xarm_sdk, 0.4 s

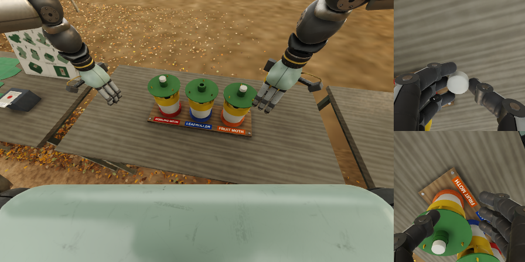R 449 -250 272, 0 1 -100, -77 64 0, 53, tips 0 -36 145, 23 35 147, 0 34 147, -23 35 146. L 522 367 209, -1 0 -100, 50 87 0, 24, tips 0 20 144, 23 -13 145, 0 -22 147, -23 -12 145. Base. Head 0 60. Camera 120 0 627, 50 0 -87, 0 -100 0
right.set_servo_cartesian([448.7, -249.6, 272.1, 179.8, 0.6, -130.1])
right.set_gripper_position(356)
right.move_thumb(0.0, -36.2, 145.0)
right.move_index(23.0, 34.6, 146.5)
right.move_middle(0.0, 34.4, 146.7)
right.move_ring(-23.0, 34.6, 146.5)
left.set_servo_cartesian([522.3, 367.0, 209.4, -179.9, -0.8, 149.9])
left.set_gripper_position(161)
left.move_thumb(0.0, 19.8, 144.4)
left.move_index(23.0, -12.8, 144.9)
left.move_middle(0.0, -21.8, 147.4)
left.move_ring(-23.0, -12.3, 145.1)
base.move(0.0, 0.0, 0.0)
head.move(-0.1, 60.1)

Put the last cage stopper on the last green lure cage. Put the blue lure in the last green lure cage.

right.set_servo_cartesian([444.2, -257.9, 272.2, 179.9, 0.2, -130.1])
right.set_gripper_position(358)
right.move_thumb(0.0, -35.9, 145.1)
right.move_index(23.0, 34.1, 146.6)
right.move_middle(0.0, 34.7, 146.7)
right.move_ring(-23.0, 34.2, 146.5)
left.set_servo_cartesian([541.0, 269.3, 234.8, -179.2, -1.0, 149.9])
left.set_gripper_position(61)
left.move_thumb(0.0, 11.6, 141.3)
left.move_index(23.0, -13.0, 145.4)
left.move_middle(0.0, -10.2, 143.8)
left.move_ring(-23.0, -13.0, 145.4)
base.move(0.0, 0.1, 0.0)
